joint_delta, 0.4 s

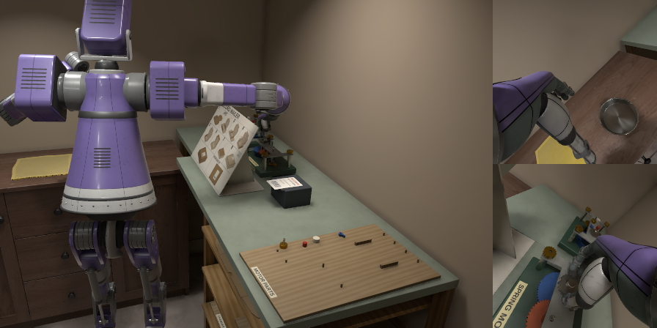R joints 83 83 -87 68 120 -39 -41, 454 -566 121, 4 0 -100, 98 18 4, 42, tips 15 18 124, 24 74 126, 6 75 126, -10 40 66. L joints 68 42 -40 117 44 -99 47, 496 175 245, 0 0 -100, -100 0 0, 96, tips 15 12 123, 21 -106 124, 4 -106 125, -13 -107 122. Torso joints 514. Base. Camera -1258 -285 725, 91 -11 -39, -10 -99 4

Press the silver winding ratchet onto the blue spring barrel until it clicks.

R497504502500509498491478t500511500i499488499m500488499r500500500 B500500500
